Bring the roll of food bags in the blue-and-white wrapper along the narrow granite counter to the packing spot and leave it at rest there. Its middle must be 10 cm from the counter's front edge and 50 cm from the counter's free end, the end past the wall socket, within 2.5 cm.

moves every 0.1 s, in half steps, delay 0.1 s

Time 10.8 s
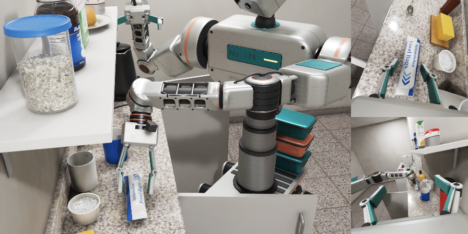C529 R465592583508507401400498492144e465662687 L468672459491581442404478485072e558617490

hold
hold
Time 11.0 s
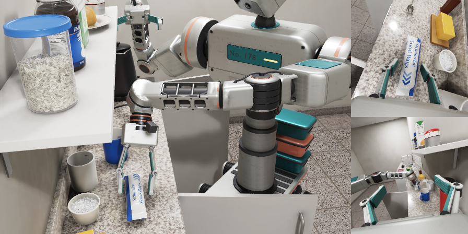C529 R465592583508507401400498492144e465662687 L468673459491581442404478485072e558616490

L500500500500500500468
L500500500
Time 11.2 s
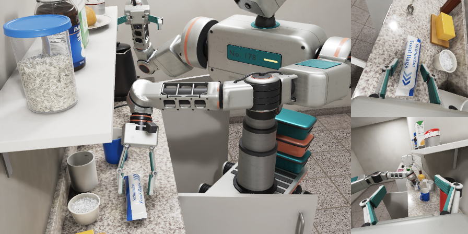C529 R465592583508507401400498492144e465662687 L468673459491581442404478485072e558616490

hold
hold
